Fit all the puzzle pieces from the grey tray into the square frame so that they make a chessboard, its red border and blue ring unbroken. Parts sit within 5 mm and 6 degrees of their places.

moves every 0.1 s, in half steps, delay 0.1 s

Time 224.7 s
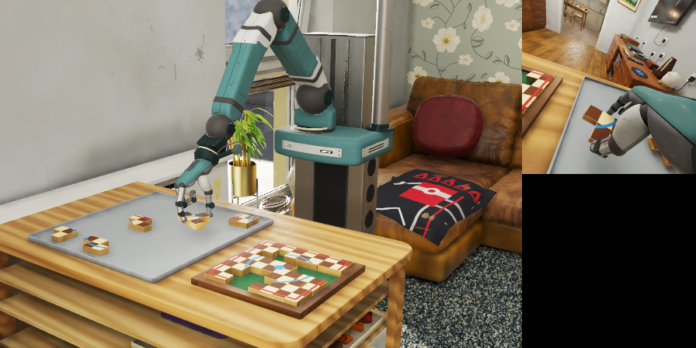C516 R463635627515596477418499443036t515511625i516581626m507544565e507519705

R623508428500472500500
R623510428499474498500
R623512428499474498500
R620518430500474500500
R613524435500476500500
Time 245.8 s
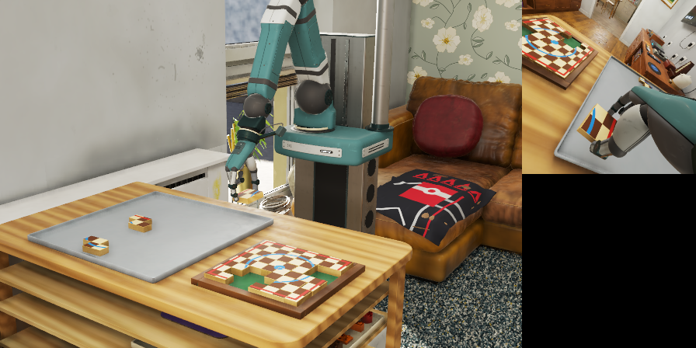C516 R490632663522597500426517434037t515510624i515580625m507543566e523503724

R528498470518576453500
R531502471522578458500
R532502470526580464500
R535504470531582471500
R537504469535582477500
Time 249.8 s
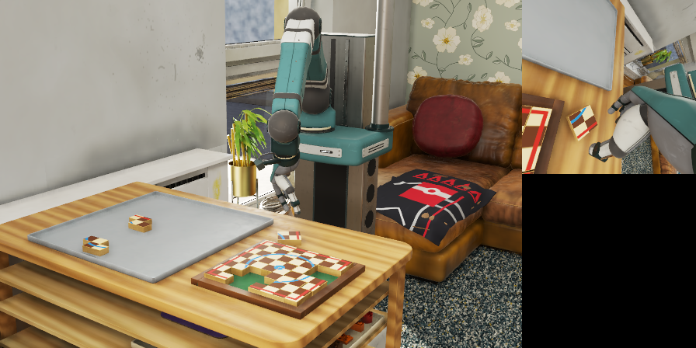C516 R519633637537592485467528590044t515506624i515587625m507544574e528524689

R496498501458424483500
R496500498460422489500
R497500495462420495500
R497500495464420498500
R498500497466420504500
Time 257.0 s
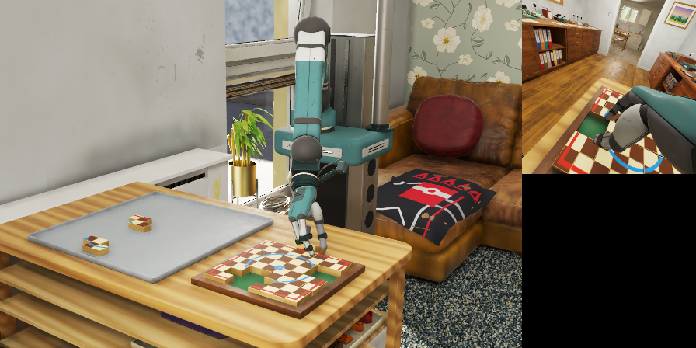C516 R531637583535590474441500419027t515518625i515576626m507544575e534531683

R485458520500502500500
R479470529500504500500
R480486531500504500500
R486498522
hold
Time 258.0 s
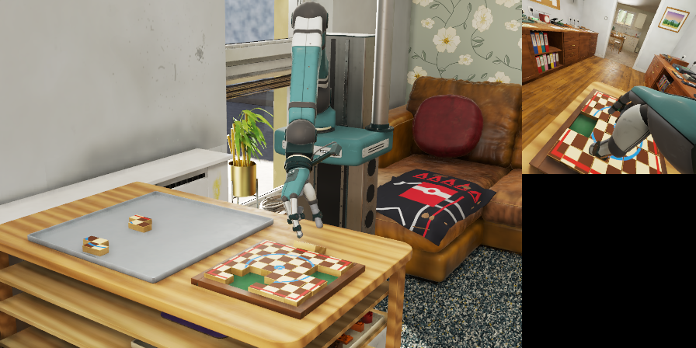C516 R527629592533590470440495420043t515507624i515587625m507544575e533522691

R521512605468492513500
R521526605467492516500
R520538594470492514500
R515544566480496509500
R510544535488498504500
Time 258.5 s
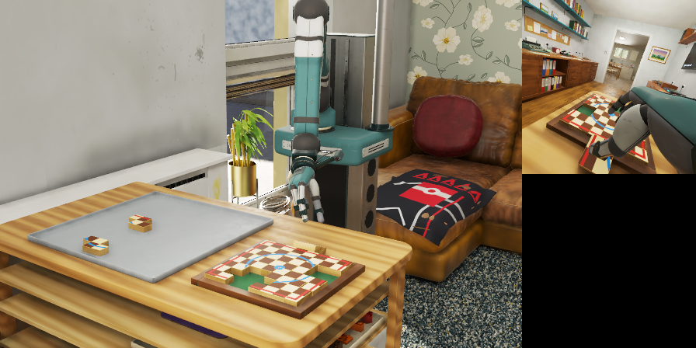C516 R531633616525582449447467422043t515507624i515587625m507544575e534518695

R505530514
R503514505
hold
hold
R498514497
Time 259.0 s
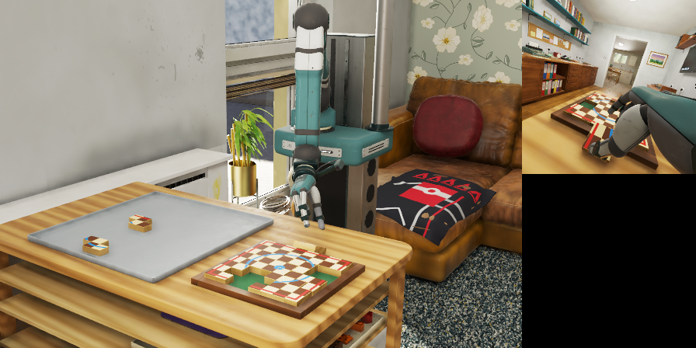C516 R532638619525580446448464423043t515507624i515587625m507544575e534523690

R495524493
R493530490502502499500
R493530490
R494530492
R494530492
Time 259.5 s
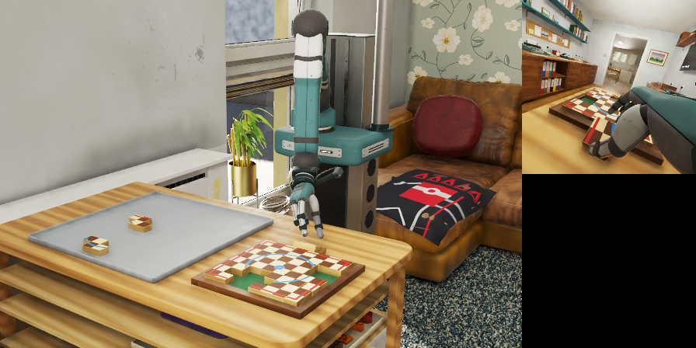C516 R531643617525581446447465423043t515507624i515587625m507544575e533527686

R493530493502502499500
R493528493
hold
R499508498
hold
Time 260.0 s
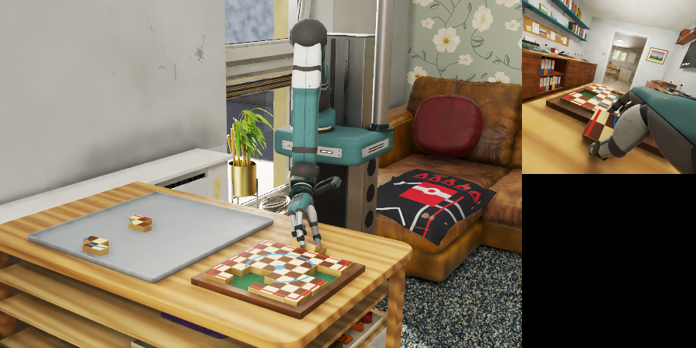C516 R530649615525581447446466423043t515507624i515587625m507544575e532532682

hold
Rt500506500i500495500
hold
Rt500506500i500495500
Rt499500500i500499500
Rt500504500i501495500m500500498
Rt501506500i501493500m500500497
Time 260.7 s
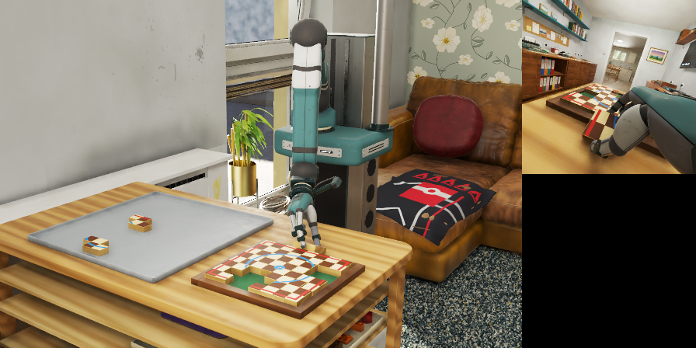C516 R530649615525581447446466423038t515511624i515583625m507544575e532532682

R500498500m500500497
R501490502t500507500m500500497
R502482503m500500497
R501478504m500500497
R501472502m500500497
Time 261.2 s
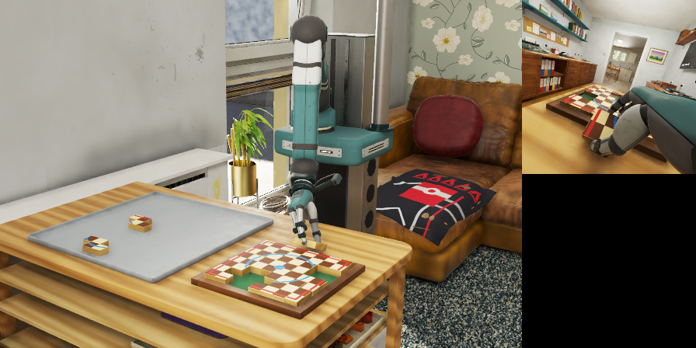C516 R530646616525581447446466423036t515511625i516582626m507544570e532530683

R500466500
R500464500t501507499m500500497
R500464500
R500472500505502497500
R499482498515506490500
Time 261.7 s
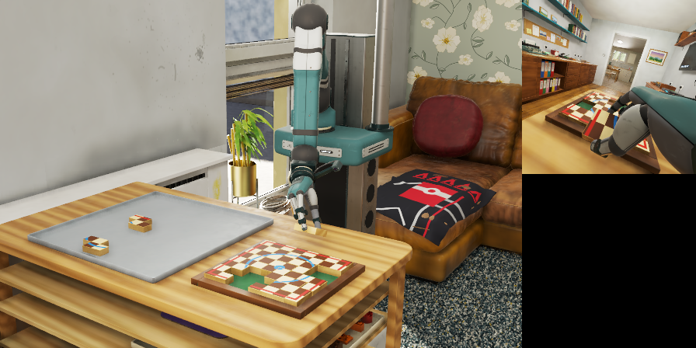C516 R530637616525581447446466423036t515512624i516582626m507544566e533523690

R498494497525510480500
R497498495531514475500
R497498495531514478500
R496496498524512483500
R497498500516508488500
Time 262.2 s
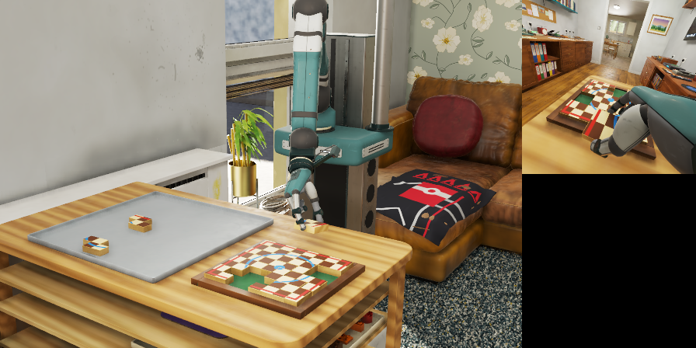C516 R530635616535586463435494424036t516512624i516582626m507544565e534516697

hold
hold
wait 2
R503502500
R524502510500496500500
R548508520500490500500
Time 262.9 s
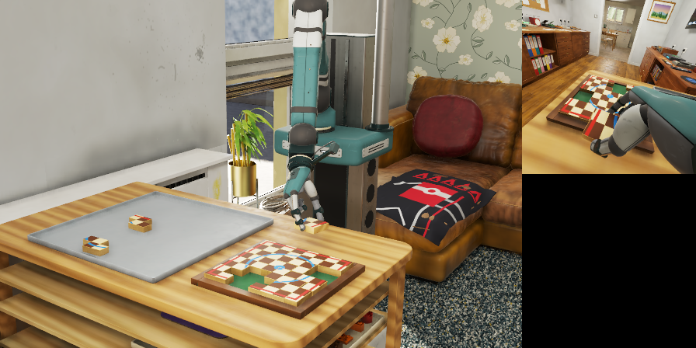C516 R530635616537586466433500426036t516512624i516582626m507544565e534515698

R559532524500488500500
R555558522500488500500
R535568515
R515564507
R504548502
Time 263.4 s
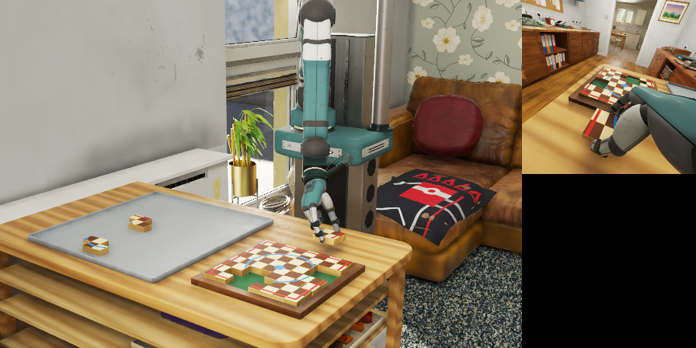C516 R542646621540586469439500420036t516512624i516582626m507544565e538519693

R500534500501498502500
R502518499505492507500
R500508497508488511500
R500504497507490510500
hold
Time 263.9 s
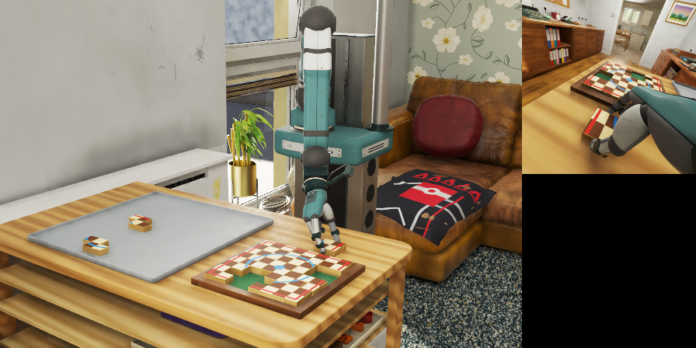C516 R542652621537589475444500417036t517512624i516582626m507544565e538524688

hold
Rt499504500i500495500m500501499
Rt500501500i500498500m500500499
Rt500499500i500501500m500499500
Rt500497500i500503500m500499501
Rt500496500i500504500
hold
Rt499498500m500500503
Rm500500506
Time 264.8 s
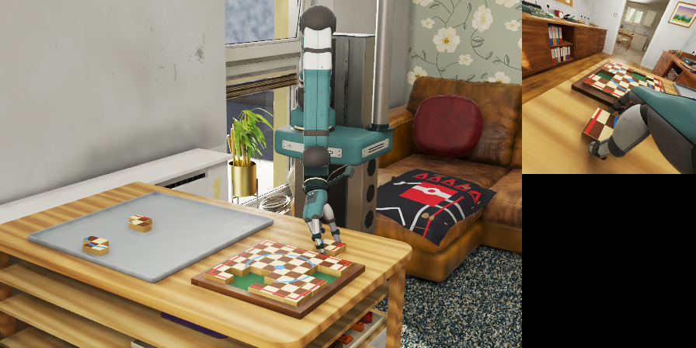C516 R542652621536590476445500417042t517507624i515586626m507543566e538524688

R500498500m500500506
R500480500t499500500m499500505
R500464500
R501470502m500500502
hold
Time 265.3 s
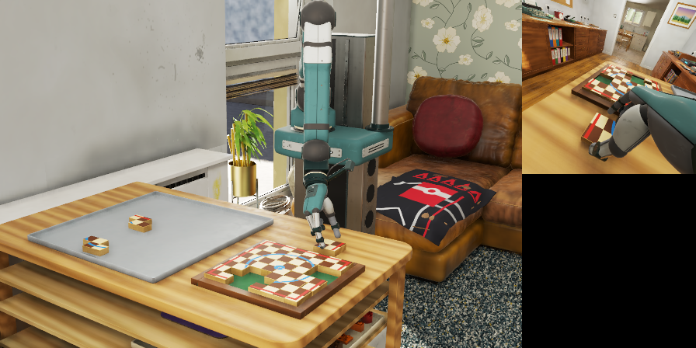C516 R542647621536590475445500417043t515507624i515587626m506543573e538521691

hold
hold
R499498498498504497500
R497496500495508493500
hold
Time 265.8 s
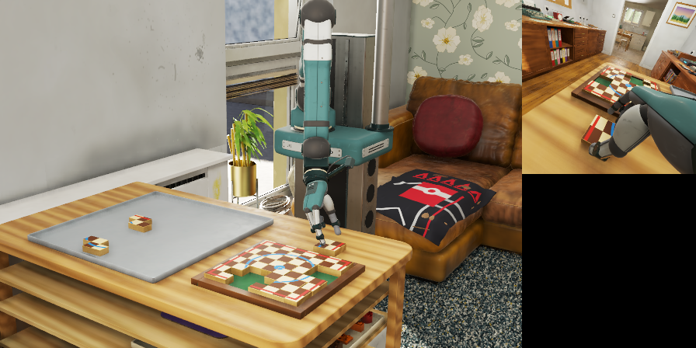C516 R542646620537589474443500418043t515507624i515587626m506543574e538520692

R500500500
hold
hold
R498512501
R498520501
R500528500
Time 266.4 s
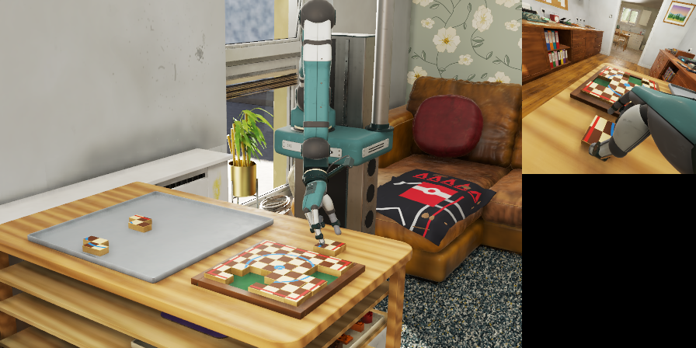C516 R542646621538588473442500419043t515507624i515587626m506543574e538520692

R500530500
R500522500
R500510500
hold
hold
Rt500505500i500496500
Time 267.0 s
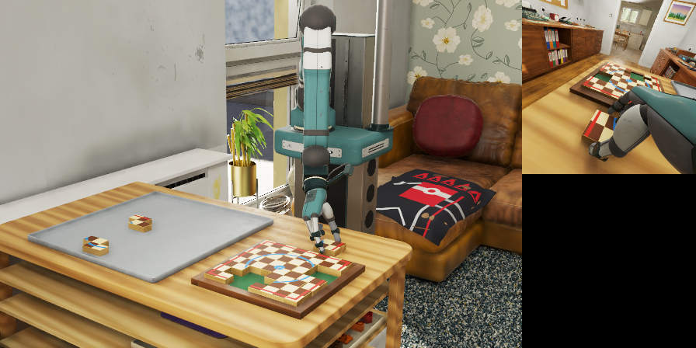C516 R542651621538588473442500419043t515507624i515587626m506543574e538524688

hold
Rt500505500i500496500
Rt500504500i500496500
Rt500501500i500499500
Rt500504500i500495500m500500498
R500502500501498502500t500506500i500494500m500500497
R502502499507490510500t500507500i500493500m500500497
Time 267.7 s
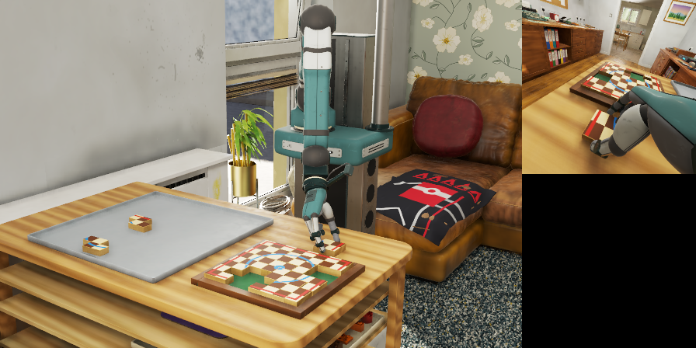C516 R542651621538588473442500418036t515511624i515582626m506543573e538524688

R502502496513478518500m500500497
R502502496515472524500m500500497
R502500496511474522500i501494499m500500497
R502488499503490508500m500500497
R500472500497508492500
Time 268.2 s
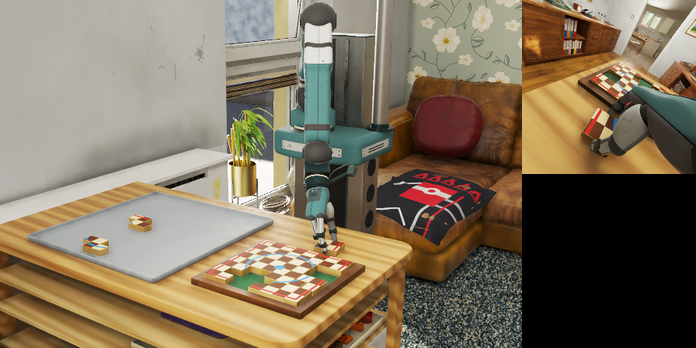C516 R542651620527595487458500409036t516512625i515582625m507543568e538522690

R497456495490522483500m500501497
R492450481489524481500
R486460442492518486500
R480474399
R475490375499504498500
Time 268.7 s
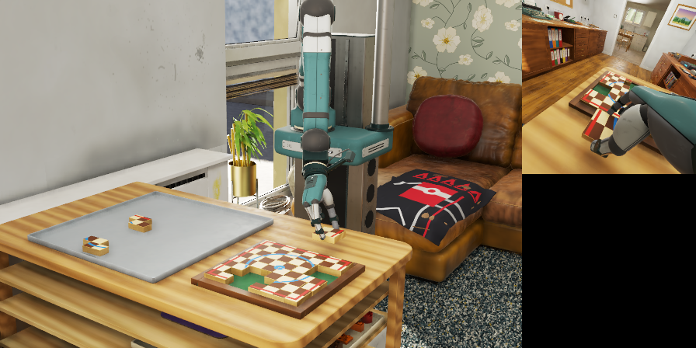C516 R540640612536590476444500417036t515512625i515582625m507544565e538518694

R473498369500504500500
R471506373
R473512382
R480520409498502501500
R486524442
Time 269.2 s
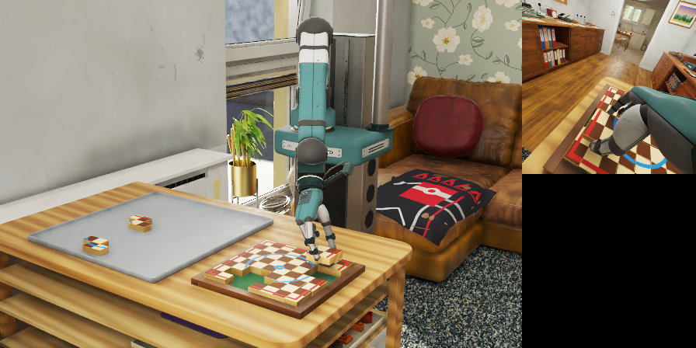C516 R534640580536590476443501418036t515512625i515582625m507544565e535531682

R492518471
hold
hold
R498502501
hold
R498506501
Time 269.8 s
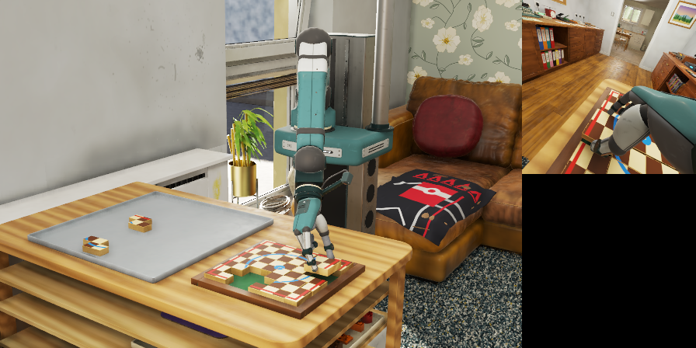C516 R533643575535590475442500418036t515512625i515582625m507544565e535538678

R500508500501498502500
R500512500
R500514500
R500514500
R500512500
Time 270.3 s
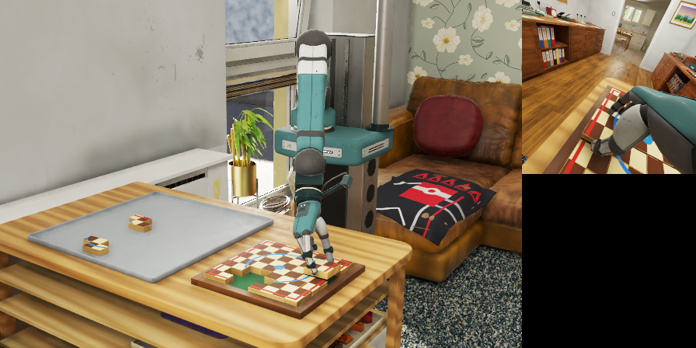C516 R533645575535591476443500418036t515512625i515582625m507544565e534539677

R498510501
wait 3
Rt500503500i500497500
Rt500499500i500499500
R498502501t500498500i500502500
Rt500496500i500504500
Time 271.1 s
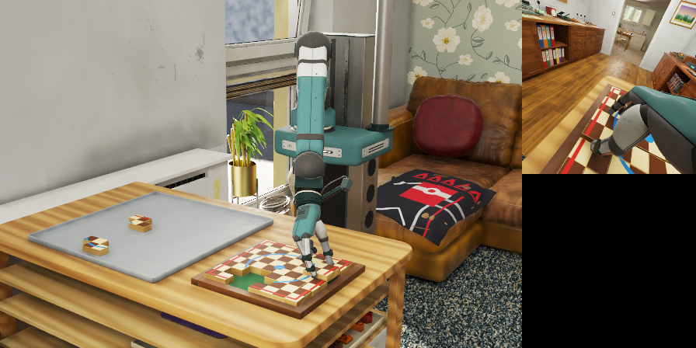C516 R533646575535591476443500418037t515511625i515582625m507544565e534540677

Rt500496500i500504500
R500502500i500503500
hold
Rm500500502
R500494500m500499505
R500480500m500500506
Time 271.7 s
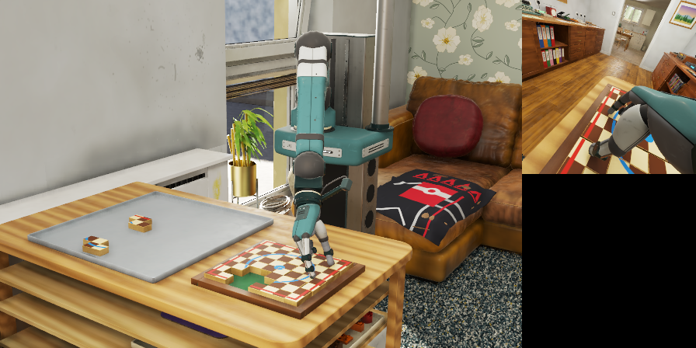C516 R533646575535591476443500418044t515507625i515587625m507544565e534540677

R500468500m500500506
R500468500m500500504
R500478500m500500503
R500490500
hold
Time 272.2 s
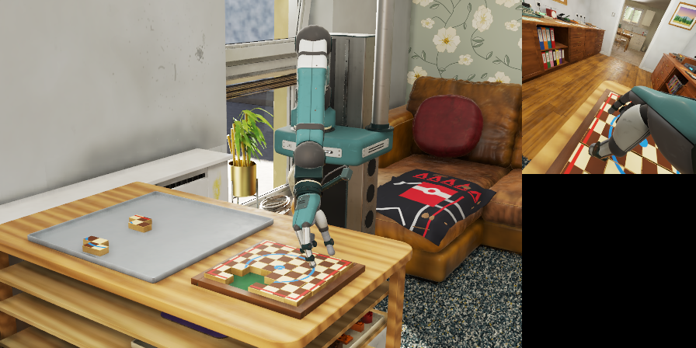C516 R533640575535591476443500418044t515506625i515587625m507544573e535536679

hold
R477488516501500502500
R454476535505502507500
R424472556507502510500
R409480569509500513500
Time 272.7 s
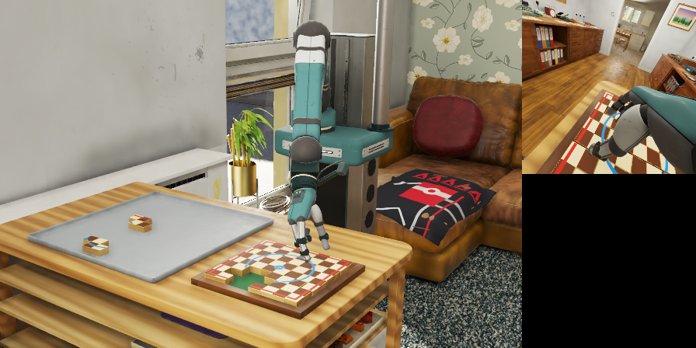C516 R528637578533592477442500418044t515506625i515587625m507544574e533533682

R400486576510500515500
R398490577510502515500
R395494577512502514500
R395496577512500514500
R395498577510500515500
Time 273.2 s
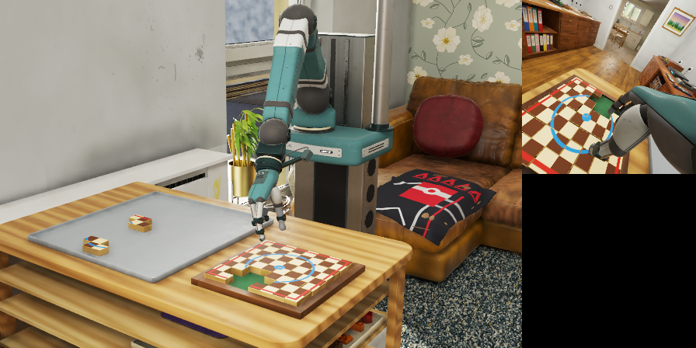C516 R504633597521596484441500419044t515506625i515587625m507544574e524523692

R395500577510500515500
R393502578512500514500
R393504578512500514500
R395506580510500515500
R395506580510500515500
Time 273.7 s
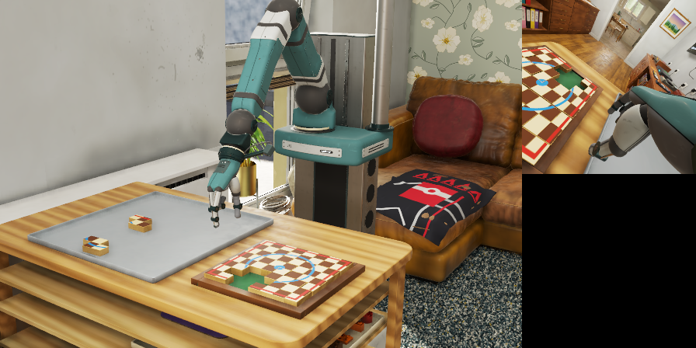C516 R477633617509599494441500419044t515506625i515587625m507544574e515518700

R393508578510500515500
R393510578510500515500
R395512580510500515500
R395514580510502515500
R395518580510502515500
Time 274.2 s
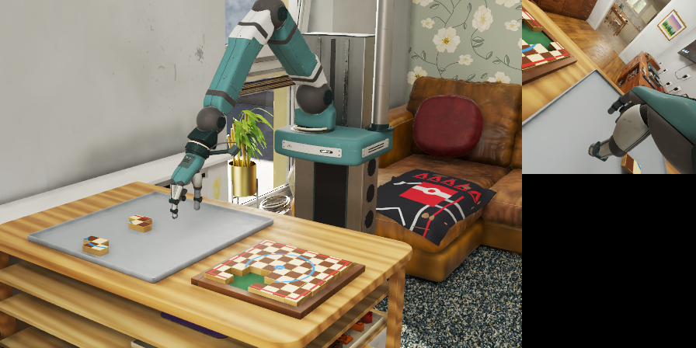C516 R451634637496600503441500419044t515506625i515587625m507544574e505518707

R396522578512500514500
R401528575512500514500
R408534570509500513500
R432538553507502510500
R458538535505500507500
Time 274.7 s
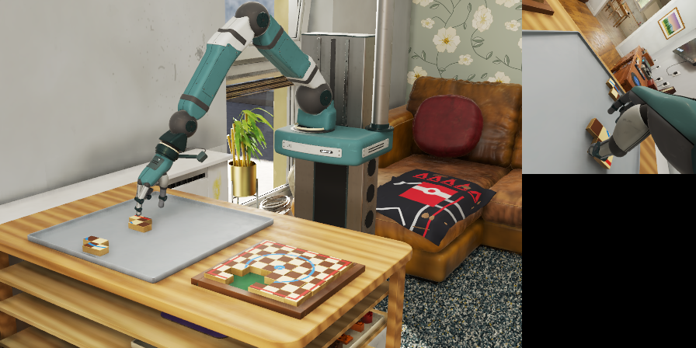C516 R425640656484598512441500420044t515506625i515587625m507544574e493523712

R480524517
hold
hold
R500502500
R500504500
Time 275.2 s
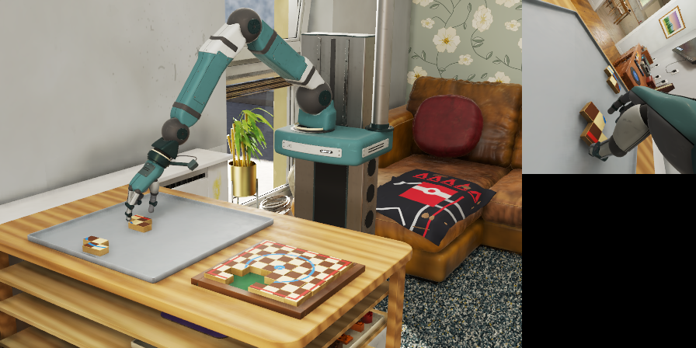C516 R419645661482597514440500420044t515506625i515587625m507544574e489527712

R500512500
R502520499
R500528497
R499530498
R500520500498502501500
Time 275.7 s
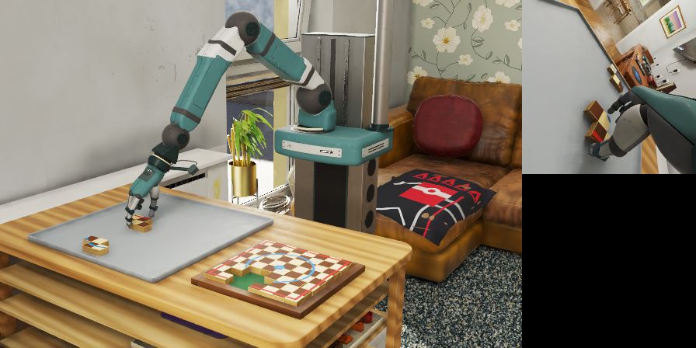C516 R419649660482597514440500420044t515506625i515587625m507544574e488529711

hold
R500502500
hold
Rt500504500i500494500
hold
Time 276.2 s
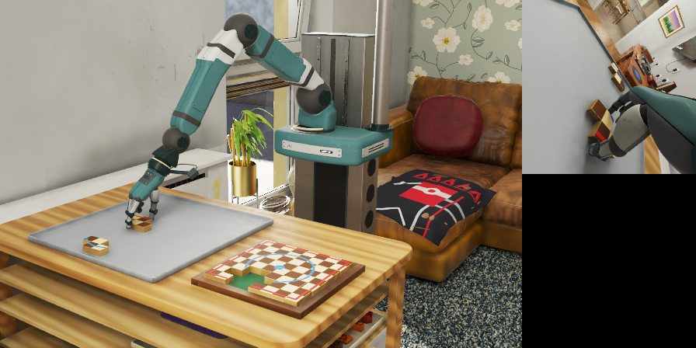C516 R419650660481597513440499420044t515506625i515587625m507544574e487530711

Ri500494500
Rt500503500i500495500
Rt500501500i500498500
Rt500505500i500495500m500500498
R500498500t500506500i500494500m500500497
R500480500t500507500i500493500m500500497
R500456500m500500497
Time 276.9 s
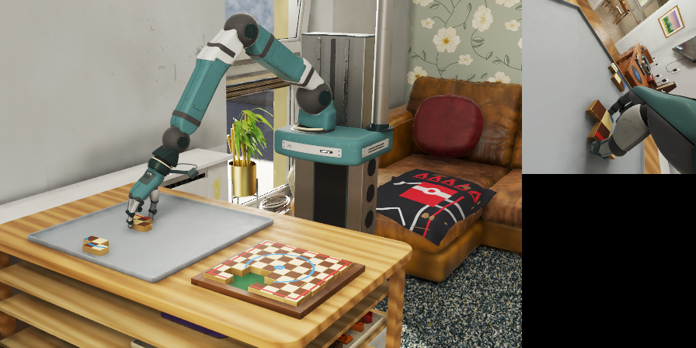C516 R419650660481597513440499420037t515510625i515580625m507544572e487530711

R502430499500502497500t501507499m500500497
R503416498499508491500m500500497
R508432494491530474500m500500497
R515460490488554455500
R518482487486568446500t500507500i501493499m500500497
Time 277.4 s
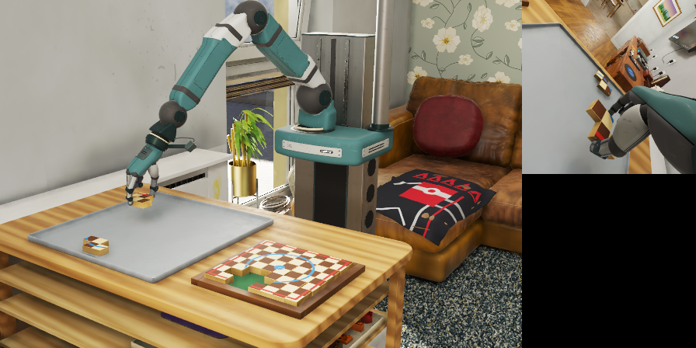C516 R421633660495599511430504429037t515510624i515580626m507544567e493521715

R521490488489572446500
R524496488494576450500
R524500488498578452500
R524502488503580456500
R527502490507580458500
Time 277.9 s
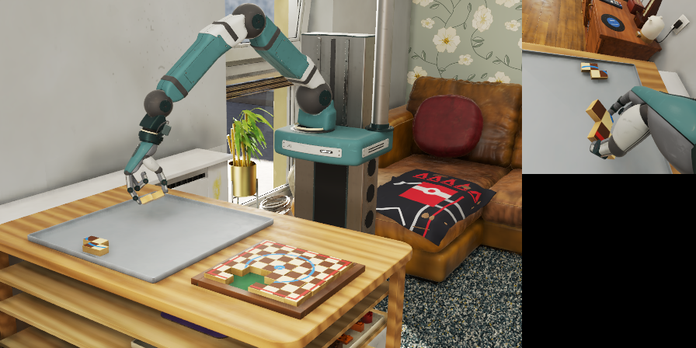C516 R429631655541591491409539484037t515510624i515580625m507544564e492523713

R531502488512582462500
R532504487517582466500
R532504487522582469500
R535504487528582473500
R536504485533582477500
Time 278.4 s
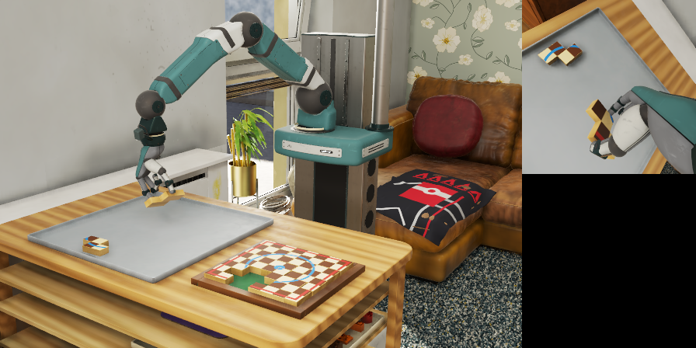C516 R437630652552579467439561550037t515510624i515580625m507544564e490529708

R537506483539580482500
R539508482544578486500
R539508479549576492500
R540508477554572496500
R538514478557568501500
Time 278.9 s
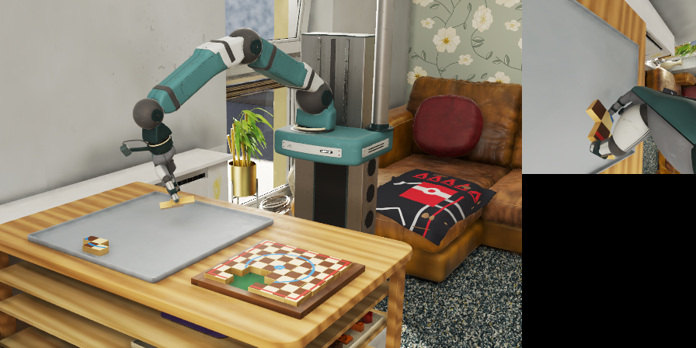C516 R447632647536587466498537593037t515510624i515580625m507544564e489540698

R535530477556562507500
R531550481553552512500
R519568489535532507500
R506578498
R497566502
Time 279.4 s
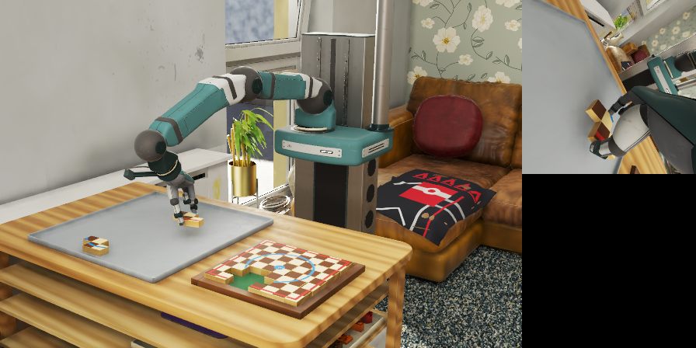C516 R454643643521597492538500593037t515510624i515580625m507544564e489564686

R497546502
R497524500
R500510500
R500504500
hold
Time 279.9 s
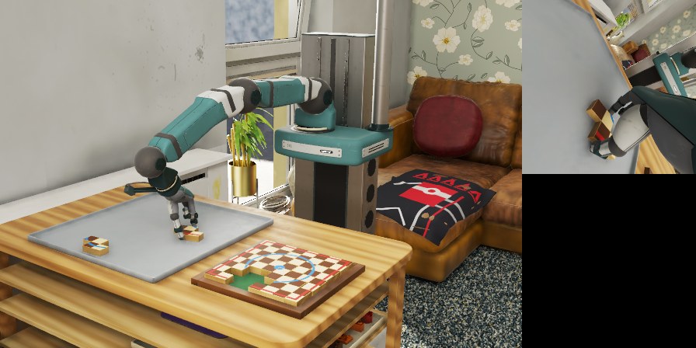C516 R453651643521597491538500593037t515510624i515580625m507544564e488572685

hold
Rt500503500i501497500
Rt501500500i500499500
Rt500498500i500502500
Rt500496500i500504500
Rt500496500i500504500
Rt500498500i500505500m500500502
Rt500501500m500499505
Rt500501500m500500506
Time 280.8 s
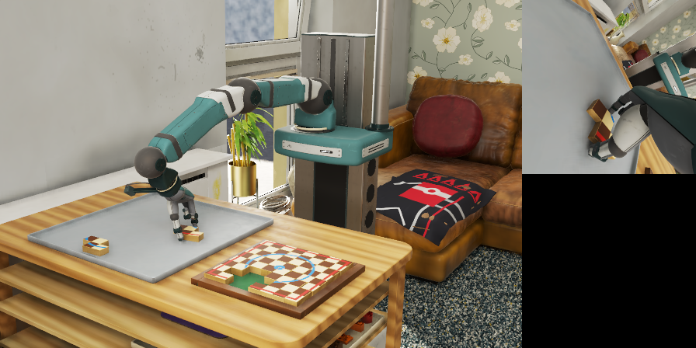C516 R453651643521597491538500593044t515505624i515586625m507544566e488571685

R500490500m500500506
R500470500m500500505
R500444500497498500500
R500420500496496498500
R500424503484484494500
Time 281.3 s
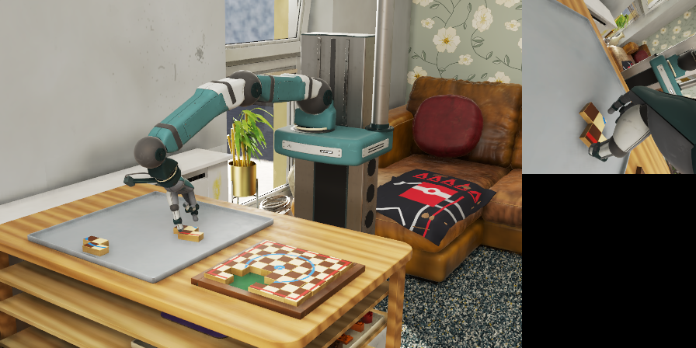C516 R453643643521597490537501593044t515506624i515587625m507543574e488567686

R496450505463460492500
R495474506449442490500
R495488506445432492500
R495496503448428495500
R498498501451426500500
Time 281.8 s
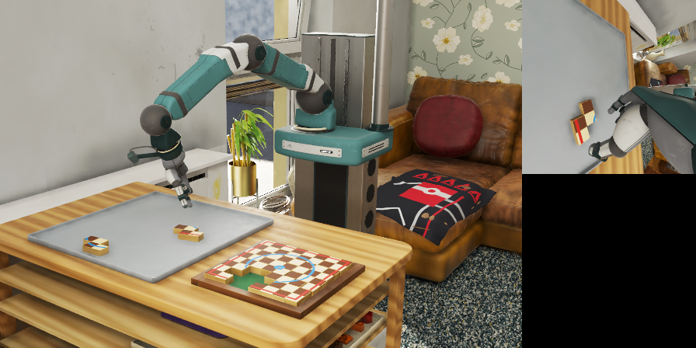C516 R453632643537587469497535594044t515506624i515587625m507543574e491543694

R497498500456424504500
R497498500460422509500
R498498497462420512500
R499498496466420517500
R501500494471420521500
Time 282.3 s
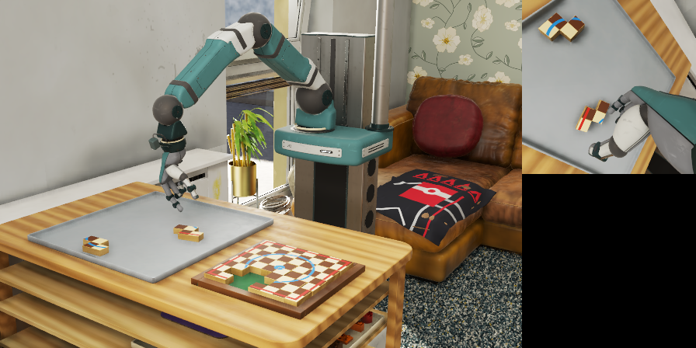C516 R453631643555579471440561552044t515506624i515587625m507543574e496529702

R501500494475420523500
R501500494478418528500
R502502496482420530500
R505502497484420533500
R507502495487422536500
